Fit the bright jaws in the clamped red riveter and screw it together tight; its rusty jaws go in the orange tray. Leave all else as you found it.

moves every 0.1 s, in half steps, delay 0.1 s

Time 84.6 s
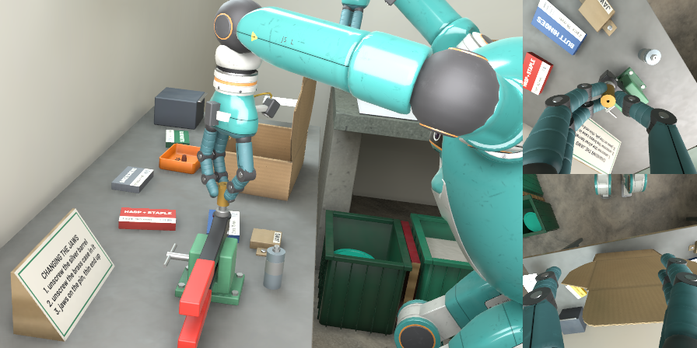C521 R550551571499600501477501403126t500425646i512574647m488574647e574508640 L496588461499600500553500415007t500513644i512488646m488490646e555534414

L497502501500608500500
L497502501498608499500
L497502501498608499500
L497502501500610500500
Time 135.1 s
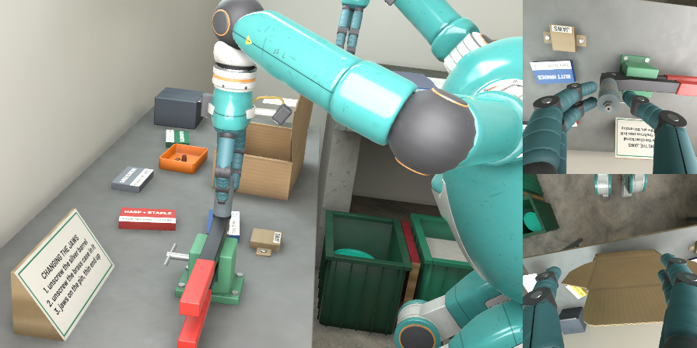C521 R550551571500600501477501403126t500425646i512574647m488574647e574508640 L496587461500600500503500400032t500525646i512476647m488476647e552545414

L500500500502396501500
L499500502500396500500
L501500503500396500500
L502500501502396501500
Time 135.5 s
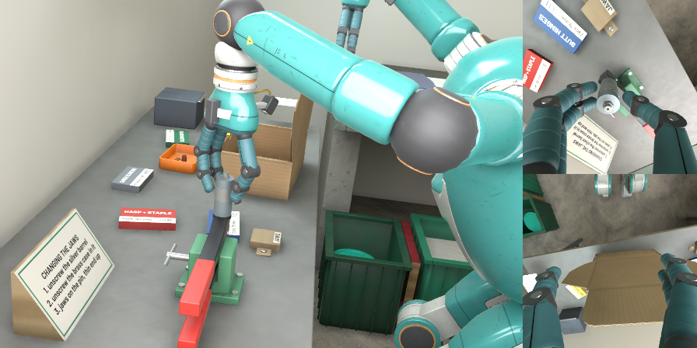C521 R550551571500600501477501403126t500425646i512574647m488574647e574508640 L496587461500600500572500430032t500525646i512476647m488476647e552545414

L502500501502394501500
L502500501500394500500
L499500502500396500500
L499500502500396500500
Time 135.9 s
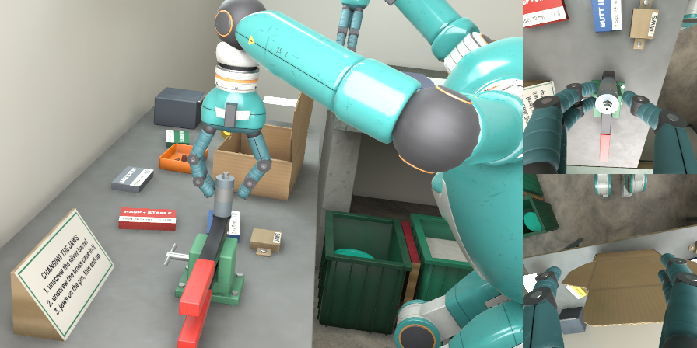C521 R550551571500600501477501403126t500425646i512574647m488574647e574508640 L496587461500600500600500500032t500525646i512476647m488476647e552544414

L499500502502394501500t500494500i500505500m500506500
L499500502502394501500
L500500500500416500500t500494500i500505500e499494502
L500500500500456500500t500494500i500505500m500506500
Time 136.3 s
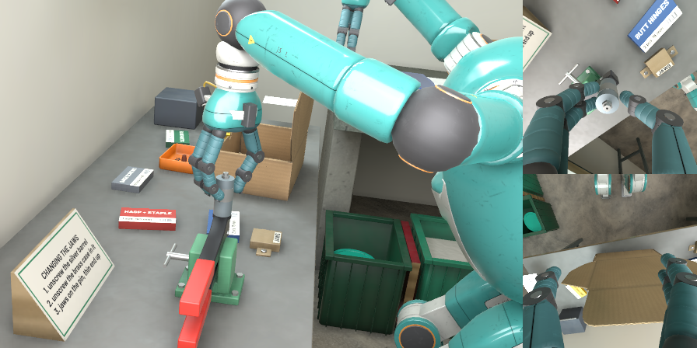C521 R550551571500600501477501403126t500425646i512574647m488574647e574508640 L496587461500600500573500569024t500521646i512479647m488480647e552544414

L500498500500488500500t500494500i500502500m500501500
L500500500500502500500t500497499i500503499m500503499
L500500500500524500500t500490496i500508497m500508497
L500500500500566500500t500484492i500514495m500514495
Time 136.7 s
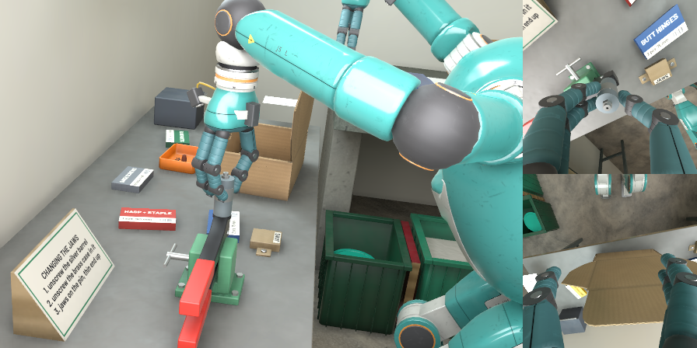C521 R550551571499600501477501403126t500425646i512574647m488574647e574508640 L496587461500600500566500575020t500518646i512481647m488482647e552544414

L501500498500600500500t500481491i500516494m500515494
L501500498500612500500t500486494i500511496m500511496
L500498500500614500500t500488495m500510496
L500498500500614500500
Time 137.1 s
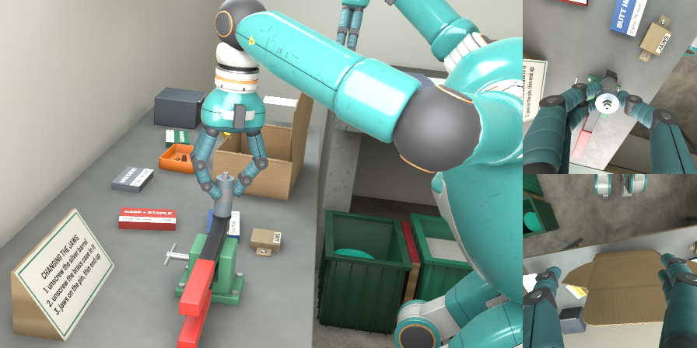C521 R550551571500600501477501403126t500425646i512574647m488574647e574508640 L496587461500600500599500513017t500517645i512482646m488483646e553544414

L500498500500614500500t500486494i500512496m500511496e500500500
L500498500498614499500t500484493i500513495m500513495
L500498500498614499500t500482492i500515495m500514495
L499500502500614500500
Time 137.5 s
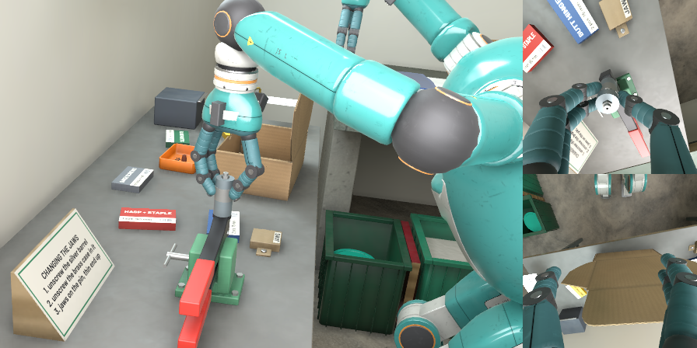C521 R550551571500600501477501403126t500425646i512574647m488574647e574508640 L496587460500600500576500435017t500517645i512482646m488483646e552545414

L499500502500614500500
L499498502500614500500i500514495e500500500
L499498502498614499500
L501500503498614499500
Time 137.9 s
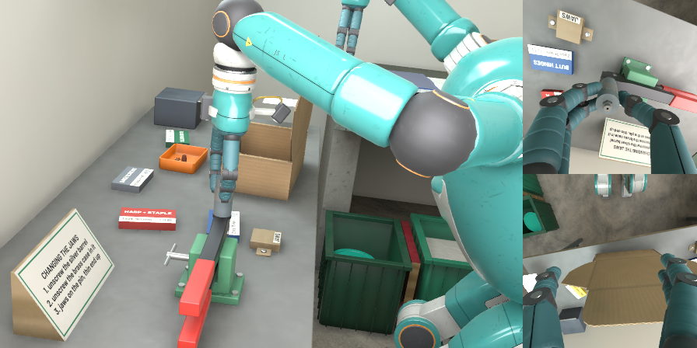C521 R550551571500600501477501403126t500425646i512574647m488574647e574508640 L495587460500600500504500400017t500517645i512482646m488484646e552546414

L501500503499614497500
L501500503499614497500
L501500503500614500500
L502498501500614500500
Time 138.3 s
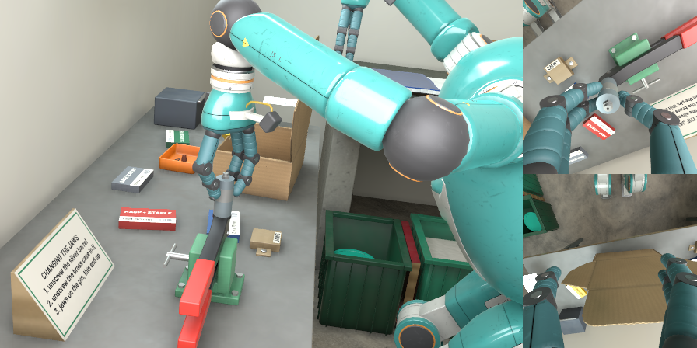C521 R550551571500600501477501403126t500425646i512574647m488574647e574508640 L495587461500600500428500430016t500517645i512482646m488484646e550547414

L502500501498614499500e500500500
L502500501498612499500
L502500501500612500500
L502500501500614500500
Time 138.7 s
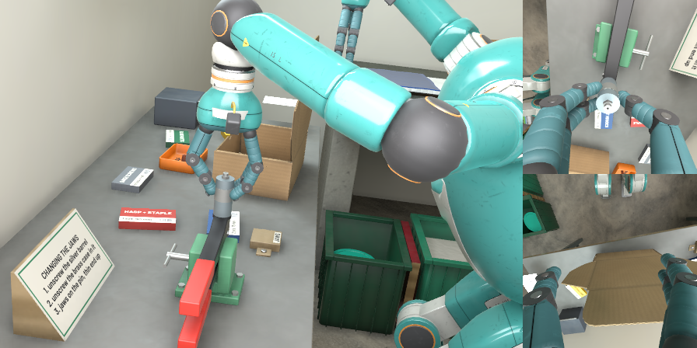C521 R550551571500600501477501403126t500425646i512574647m488574647e574508640 L495587461500600500400500506016t500517645i512482646m488484646e550548415

L502500501498594499500t500490496i500508497m500507497
L502500501498550499500t500499500i500501500m500501500
L501498498500516500500t500501500i500499500m500499500
L501500498t500502500i500497500m500497500
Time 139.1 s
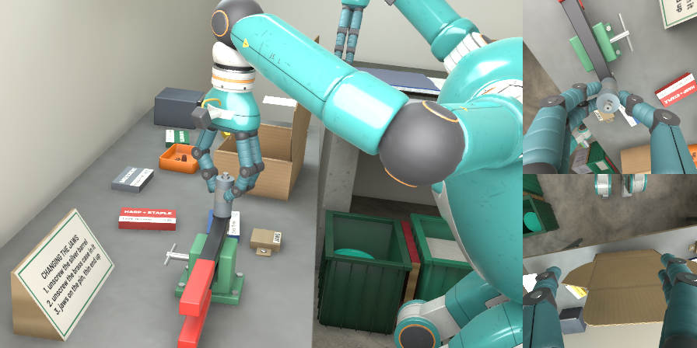C521 R550551571500600501477501403126t500425646i512574647m488574647e574508640 L495587461500600499417500556019t500518646i512482647m488483646e550549415

Lt500503500i500496500m500496500
L500500500500500500500t500505500i500494500m500494500
Lt500506499i500496500
Lt500504500
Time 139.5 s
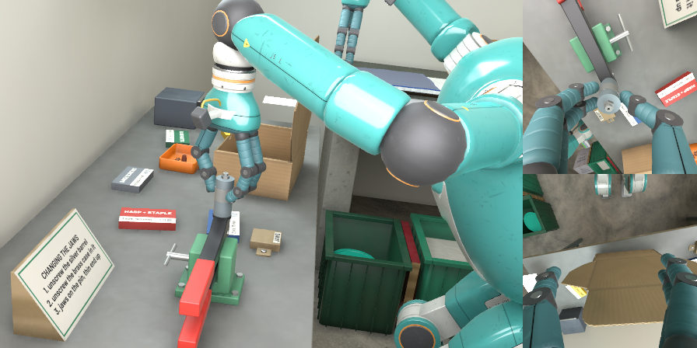C521 R550551571500600501477501403126t500425646i512574647m488574647e574508640 L495587461500600500417500556027t500523646i512477647m488479647e550549415

hold
L500500500500476500500
L500500500500436500500
L499500497500406500500
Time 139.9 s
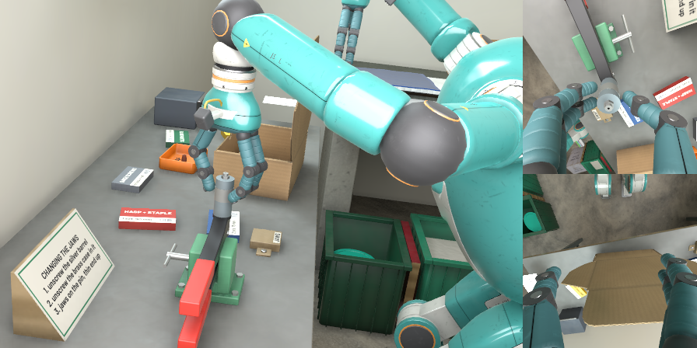C521 R550551571500600501477501403126t500425646i512574647m488574647e574508640 L495587461500600500411500545032t500526646i512476647m488476647e550549415

L499500497500396500500e505492497
L501500498500394500500
L501500498500394500500
L501500498500394500500
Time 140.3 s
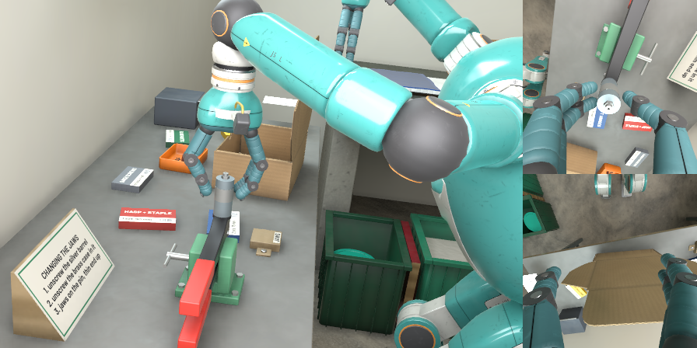C521 R550551571499600501477501403126t500425646i512574647m488574647e574508640 L495587461500600500404500472032t500526646i512476647m488476647e550548414

L501500498500394500500
L501500498500394500500
L502500501502394501500
L502500501501394503500e504488499
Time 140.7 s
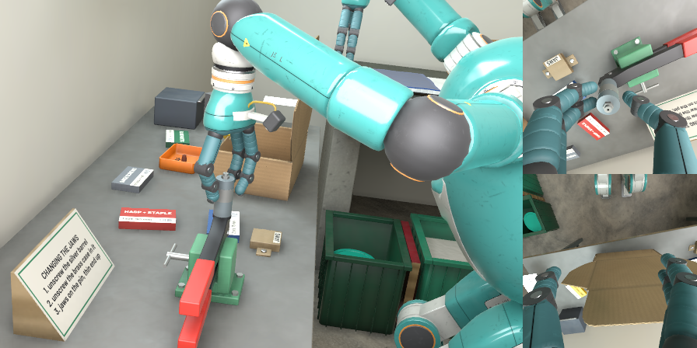C521 R550551571500600501477501403126t500425646i512574647m488574647e574508640 L495587460501600500452500412032t500526646i512476647m488476647e551547414

L503500499500394500500
L503498499500394500500
L502500501500394500500
L501500503500394500500
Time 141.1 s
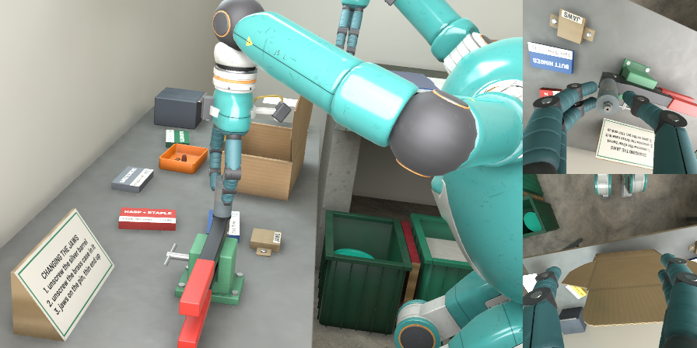C521 R550551571500600501477501403126t500425646i512574647m488574647e574508640 L496587460500600500527500404032t500526646i512476647m488476647e552546414

L501500503502394501500
L502500501502394501500
L500500500500394500500e502490501
L500500500500392500500
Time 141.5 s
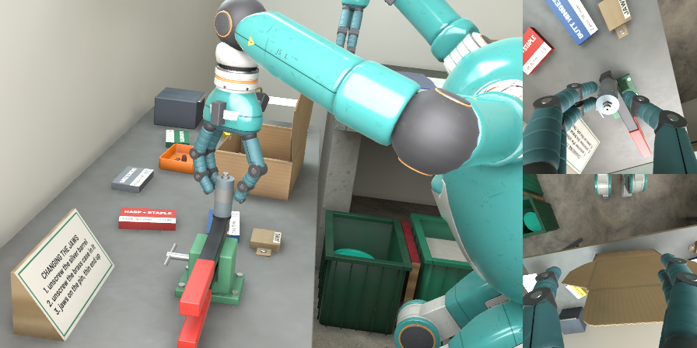C521 R550551571499600501477501403126t500425646i512574647m488574647e574508640 L496587461500600501587500451032t500526646i512476647m488476647e552545414

L499500502500392500500
L499500502500394500500
L499500502502394501500
L499500502502394501500
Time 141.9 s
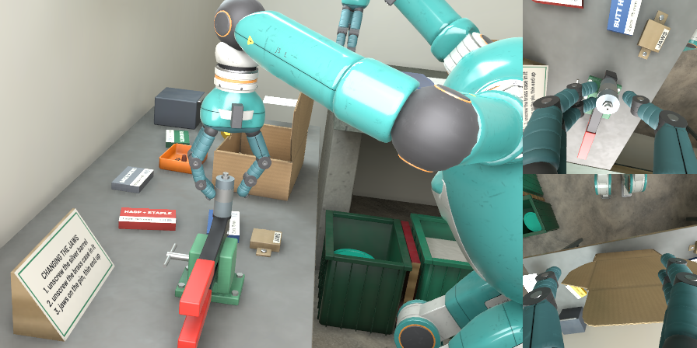C521 R550551571500600501477501403126t500425646i512574647m488574647e574508640 L496587461500600500596500527032t500526646i512476647m488476647e552544414

L500500500500394500500
L499500502500394500500t500494500i500505500m500505500
L497500501500394500500
L497500501500418500500t500494500i500505500m500505500
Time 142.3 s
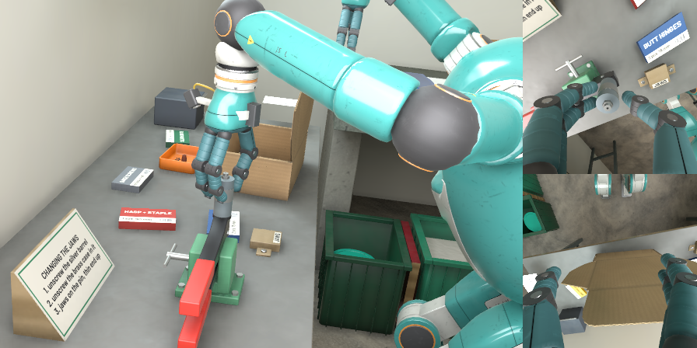C521 R550551571500600501477501403126t500425646i512574647m488574647e574508640 L496587461500600500550500587028t500523646i512478647m488478647e552544414

L500500500500460500500t500494500i500505500m500505500
Lt500494500i500505500m500505500
Lt500499500i500501500m500501500
Lt500488495i500509497m500509497
L500500500500502500500t500477488i500518492m500518492
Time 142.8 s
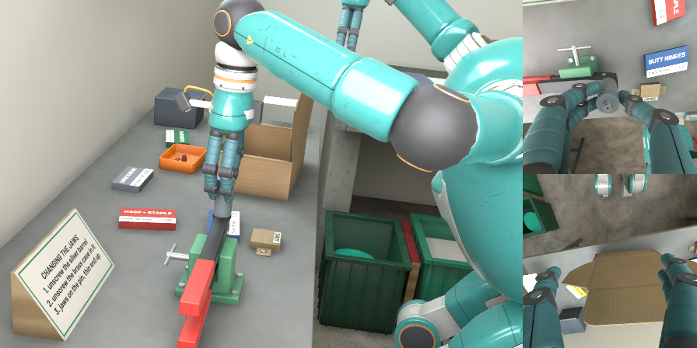C521 R550551571500600501477501403126t500425646i512574647m488574647e574508640 L496587462500600500524500597019t500518646i512481647m488482647e552544414

L500500500500526500500t500468481i500525488m500525488
L501500498500566500500t500470483
L501500498500594500500t500470483i500525489m500524489e505496497
L501498498500604500500
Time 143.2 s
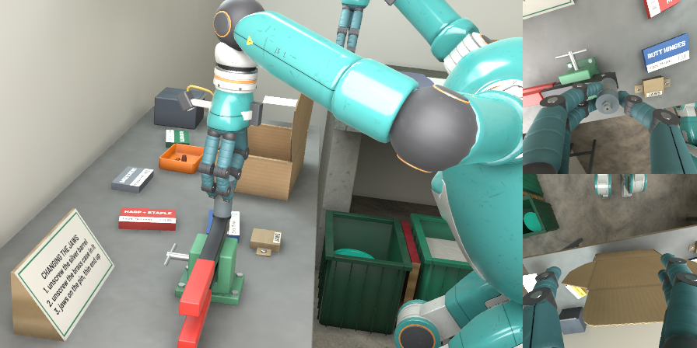C521 R550551571500600501477501403126t500425646i512574647m488574647e574508640 L496587462500600500545500589016t500516645i512483646m488483646e552544414

L501498498500606500500
L501500498500606500500
L501500498500606500500
L501498498500606500500
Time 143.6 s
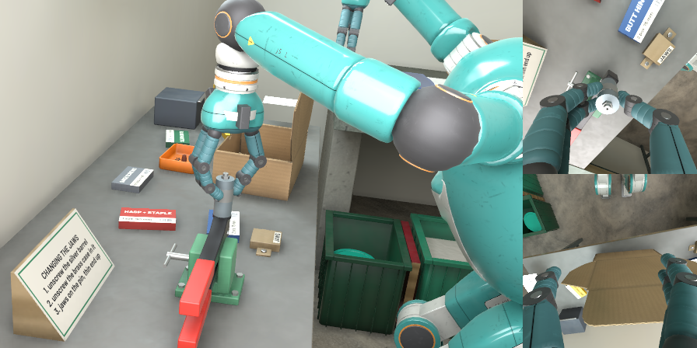C521 R550551571500600501477501403126t500425646i512574647m488574647e574508640 L496587461500600500595500532015t500516645i512483646m488483646e552544414

L501498498500606500500
L500500500498606499500
L498500499498606499500e500498500
L498498499500606500500
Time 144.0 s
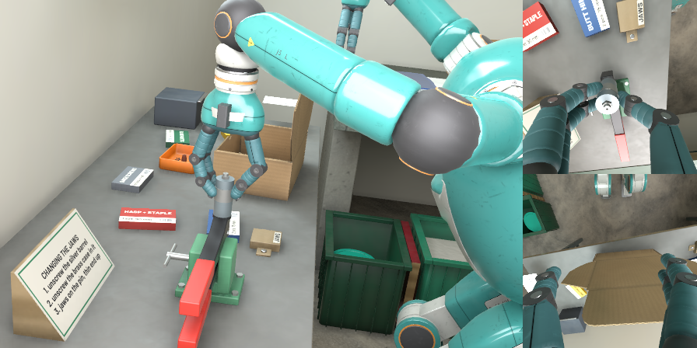C521 R550551571500600501477501403126t500425646i512574647m488574647e574508640 L496587461500600500590500457015t500516645i512483646m488483646e552545414

L500498500500606500500
L500500500500606500500
L499500502498606499500
L499500502498606499500
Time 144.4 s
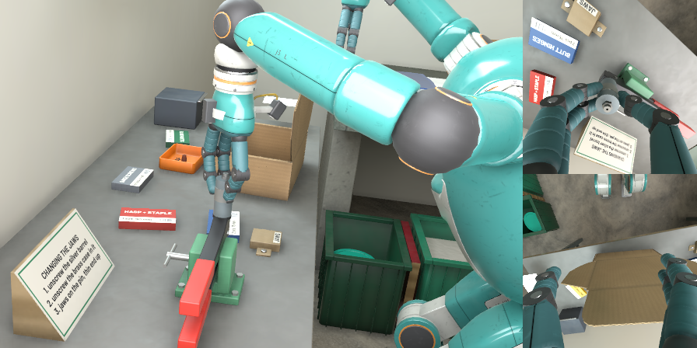C521 R550551571500600501477501403126t500425646i512574647m488574647e574508640 L496587460500600501534501406015t500516645i512483646m488483646e552545414

L499500502500606500500
L499500502500606500500
L499500502498608499500
L501500503498606499500
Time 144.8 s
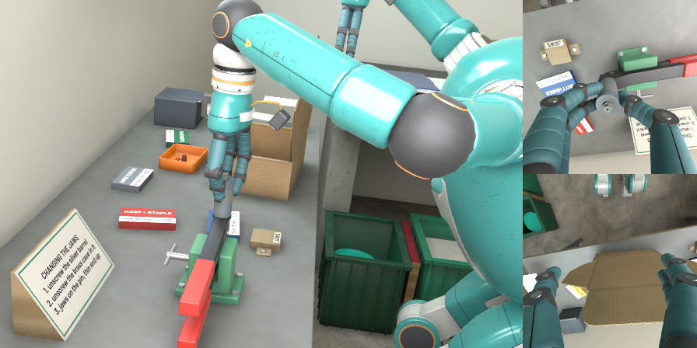C521 R550551571500600501477501403126t500425646i512574647m488574647e574508640 L495587460500600500458500409015t500516645i512483646m488483646e552547414

L501500503498606499500
L501500503498606499500e500500500
L501500503500606500500
L501500503500606500500
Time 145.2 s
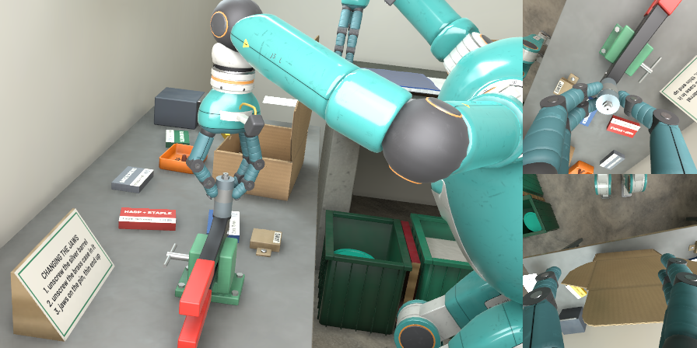C521 R550551571500600501477501403126t500425646i512574647m488574647e574508640 L495587461500600500407500465015t500516645i512483646m488484646e550548414

L501500503498584499500
L502500501498544499500
hold
hold
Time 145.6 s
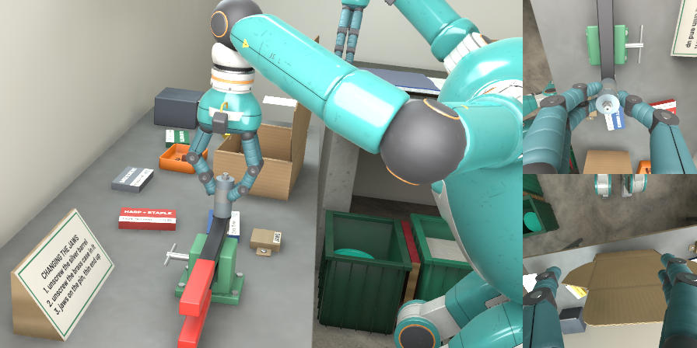C521 R550551571500600501477501403126t500425646i512574647m488574647e574508640 L495587461500600499402500520015t500516645i512483646m488484646e550549415

hold
L502500501500506500500
L502500501500520500500
L502500501500530500500
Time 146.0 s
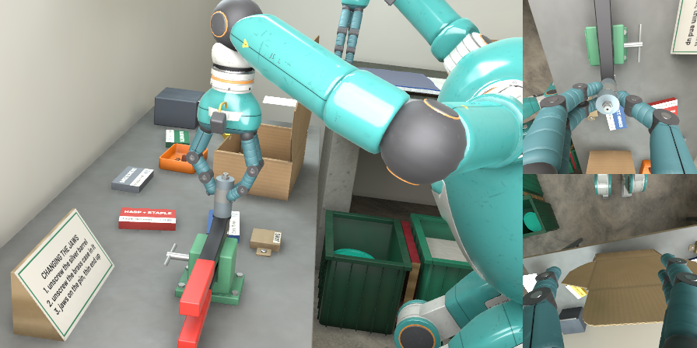C521 R550551571500600501477501403126t500425646i512574647m488574647e574508640 L495587461500600499403500523015t500516645i512483646m488484646e550549415

L502500501500524500500
L503500499
hold
Li500526488m500521491
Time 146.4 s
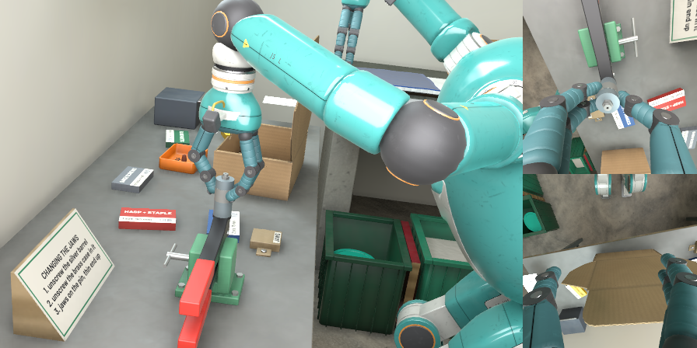C521 R550551571500600501477501403126t500425646i512574647m488574647e574508640 L495587462500600500407500536015t500516645i512482646m488486646e550549415

Lt500477489i500520492m500516494
Lt500492497i500507498m500505498
Lt500501500i500499500m500499500
Lt500502500i500498500m500498500
L501500498500498500500t500503500i500497500m500497500
Lt500503500i500496500m500496500
L501498498500498500500t500509500i500491500m500489500
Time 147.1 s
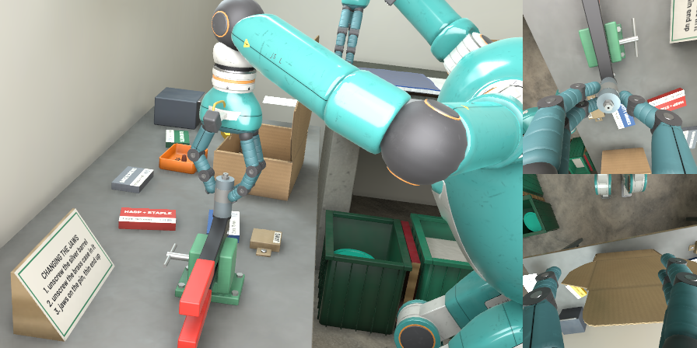C521 R550551571500600501477501403126t500425646i512574647m488574647e574508640 L495587461500600500406500535022t500520645i512480647m488483646e550549415

L501482498i500494500m500488500
L500464500t500506500m500492500
L506450500m500497500e498474506
L517444499t500504500i500496500m500497500e506466502
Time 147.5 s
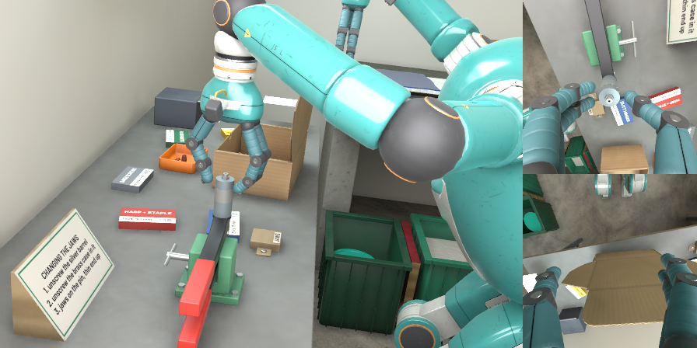C521 R550551571500600501477501403126t500425646i512574647m488574647e574508640 L495582461500600500406500535038t500528646i512473647m488472646e550548415

L539440496t500511500i500489500m500490500e524462491
L556446495
L552458494
L537472495
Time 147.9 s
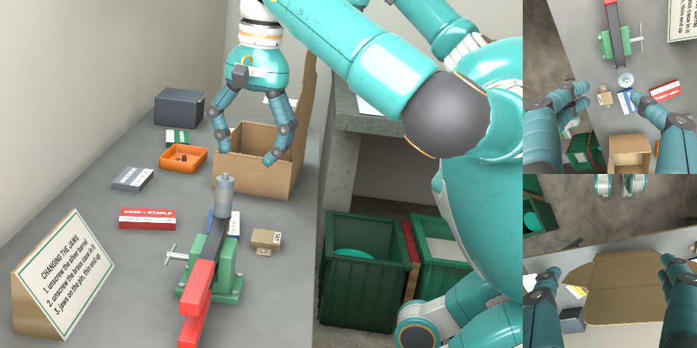C521 R550551571500600501477501403126t500425646i512574647m488574647e574508640 L504570460499600499406500535055t500537646i512464647m488465646e554540413

L518486497
hold
L500500500
hold
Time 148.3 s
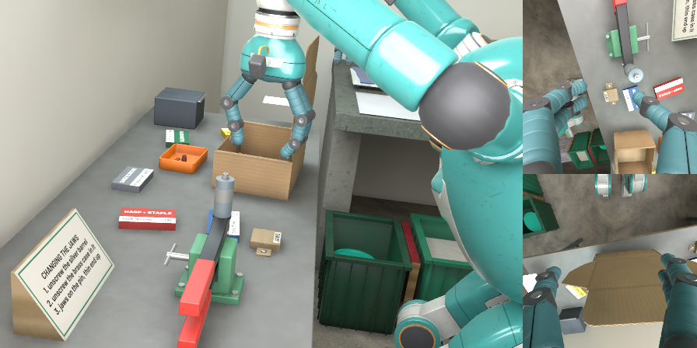C521 R550551571500600501477501403126t500425646i512574647m488574647e574508640 L508568460500600499406500535059t500539645i512463647m488463646e558537412

hold
hold
hold
hold
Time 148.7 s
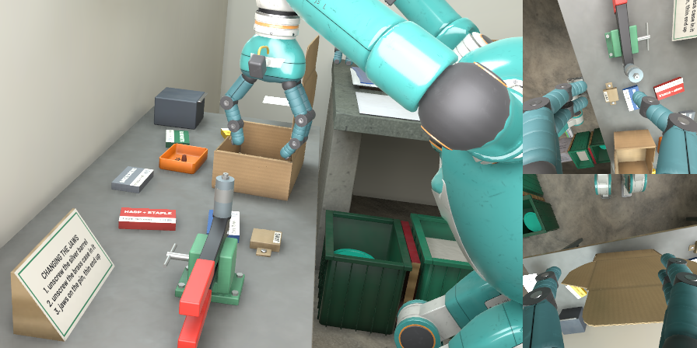C521 R550551571500600501477501403126t500425646i512574647m488574647e574508640 L508568460500600500406500535059t500539645i512463647m488463646e558537412

hold
hold
hold
hold
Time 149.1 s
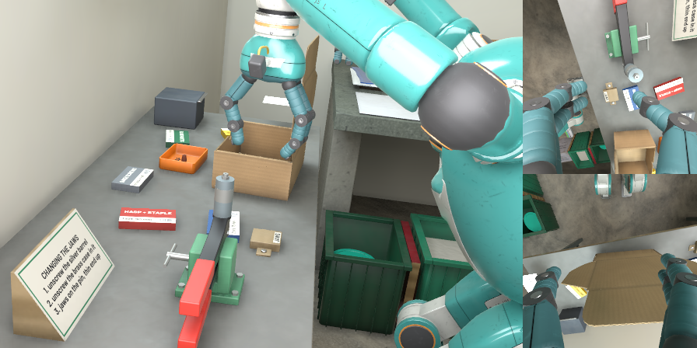C521 R550551571500600501477501403126t500425646i512574647m488574647e574508640 L508568460500600500406500535059t500539645i512463647m488463646e558537412

done
